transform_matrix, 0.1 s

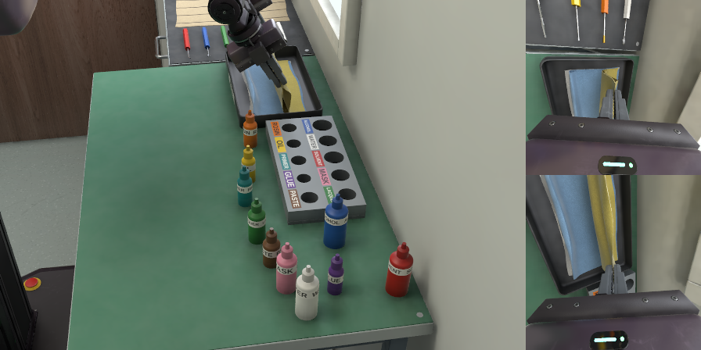R 576 98 890, 50 0 -87, 87 0 50, 2. L 575 298 891, 49 0 -87, 87 0 49, 2. Base. Camera 383 -1126 1610, 10 78 -62, 99 -13 -1
right matrix: -0.004 0.866 0.500 0.576 1.000 0.003 0.003 0.098 0.001 0.500 -0.866 0.890; gripper: 0.002
left matrix: 0.001 0.869 0.495 0.575 1.000 0.001 -0.003 0.298 -0.003 0.495 -0.869 0.891; gripper: 0.002
base: 0.000 0.000 0.000

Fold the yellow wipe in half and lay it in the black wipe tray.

right matrix: -0.004 0.866 0.500 0.567 1.000 0.003 0.004 0.098 0.002 0.500 -0.866 0.882; gripper: 0.003
left matrix: 0.001 0.868 0.496 0.567 1.000 0.000 -0.003 0.298 -0.003 0.496 -0.868 0.883; gripper: 0.003
